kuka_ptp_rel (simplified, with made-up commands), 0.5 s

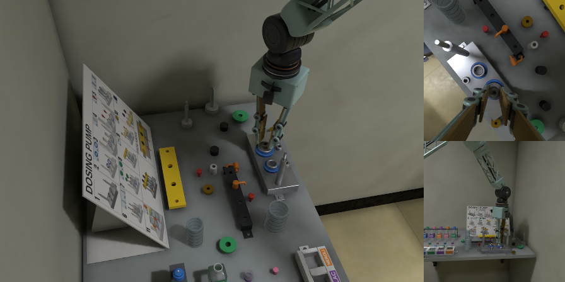R joints 70 45 99 0 36 66, 311 -754 84, 0 0 -100, 70 -71 0, 27. Torso joints 167. Base. Camera 658 -42 885, -18 -66 -73, -98 22 4

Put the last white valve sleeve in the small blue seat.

PTP_REL {A1 -5.45, A2 0.83, A3 -2.59, A4 -0.08, A5 1.56, A6 27.84}
GRIP(33.7)
